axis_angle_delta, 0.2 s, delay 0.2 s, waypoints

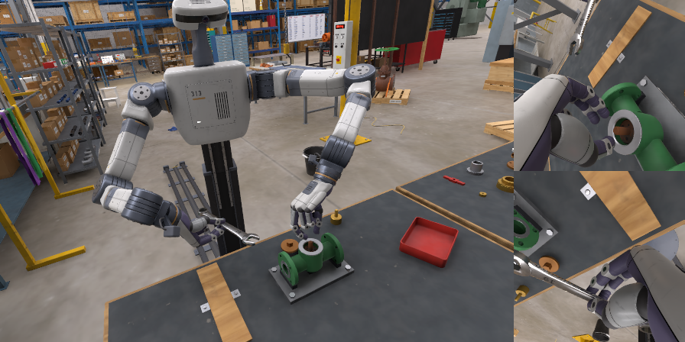R 501 -51 1028, -40 90 -18, 6 -17 -98, 0, tips 15 39 124, 24 53 125, 5 54 124, -10 43 56, -22 42 51. L 588 173 1007, 29 3 -96, -13 99 -1, 23, tips 15 -28 124, 24 -66 125, 6 -66 125, -10 -40 66, -22 -39 60. Base. Camera 1121 -59 1492, -87 17 -45, 24 97 -9

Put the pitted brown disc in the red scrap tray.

right position: 0.0 0.0 0.0; rotation: 0.75 -0.66 0.03 0.1; thumb: 0.8 4.4 -2.9; index: -0.7 -2.4 -1.4; middle: 0.0 -1.9 -1.2; ring: 0.0 0.0 0.0; little: 0.1 0.0 0.1
left position: 0.3 0.1 -2.9; rotation: 0.20 -0.20 -0.96 2.9; gripper: 2.3; thumb: 0.0 0.0 0.0; index: 0.0 0.0 0.0; middle: 0.0 0.0 0.0; ring: 0.0 0.0 0.0; little: 0.0 0.0 0.0
base: 0.0 0.0 0.0
